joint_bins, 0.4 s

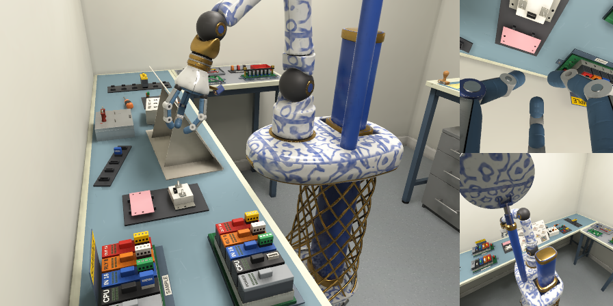R joints -28 1 -5 119 -3 35 -58, 473 166 237, 40 14 -91, 9 98 18, 30, tips 0 -23 146, 20 12 147, -20 12 146. Torso joints 582. Base. Camera 605 1001 578, -27 -85 -45, -95 30 0

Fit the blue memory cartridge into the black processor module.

158 141 106 111 138 132 81 54 128 128 128 128 128 128 128 128 128 128 128 128 128
